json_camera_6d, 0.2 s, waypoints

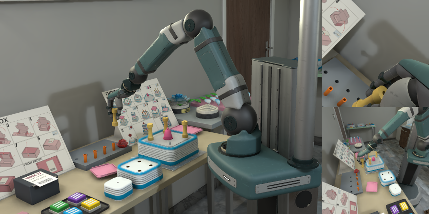R -197 37 1641, -6 94 34, -74 -27 61, 10, tips 15 33 125, 24 60 125, 7 57 126. Base. Camera 1413, -5 -97 -25
{"arm": {"position": [-0.197, 0.037, 1.641], "rotation": [-0.670, 0.216, -0.710, -0.740, -0.273, 0.615], "gripper": 0.010, "thumb": [0.015, 0.033, 0.125], "index": [0.024, 0.060, 0.125], "middle": [0.007, 0.057, 0.126]}, "base": [0.000, 0.000, 0.000]}

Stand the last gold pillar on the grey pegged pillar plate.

{"arm": {"position": [-0.143, 0.037, 1.633], "rotation": [-0.708, 0.210, -0.674, -0.704, -0.277, 0.654], "gripper": 0.000, "thumb": [0.015, 0.038, 0.124], "index": [0.024, 0.059, 0.126], "middle": [0.006, 0.054, 0.125]}, "base": [0.000, 0.000, 0.000]}
